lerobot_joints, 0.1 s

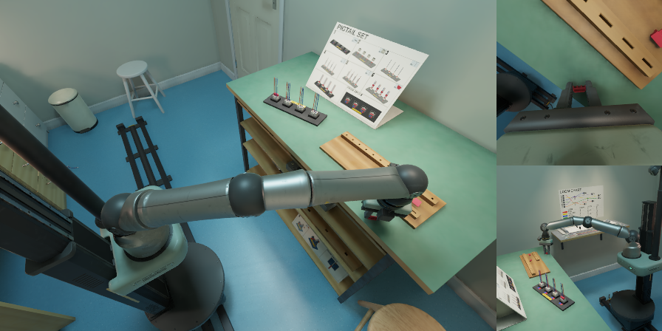R joints 38 65 27 37 -18 79 -68, 682 -337 16, 9 10 -99, 71 -71 0, 24. Torso joints 378. Base. Camera 223 -467 697, 26 58 -77, 87 -49 -8
{"j1.pos": 38.3, "j2.pos": 65.2, "j3.pos": 27.5, "j4.pos": 37.1, "j5.pos": -17.8, "j6.pos": 78.6, "j7.pos": -68.4, "grip.pos": 22, "t1.pos": 377.8, "forward.pos": 0.0, "left.pos": 0.0, "turn_left.pos": 0.0}

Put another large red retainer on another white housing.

{"j1.pos": 38.2, "j2.pos": 63.9, "j3.pos": 27.9, "j4.pos": 36.2, "j5.pos": -17.3, "j6.pos": 80.7, "j7.pos": -69.3, "grip.pos": 0, "t1.pos": 377.8, "forward.pos": 0.0, "left.pos": -0.1, "turn_left.pos": 0.0}
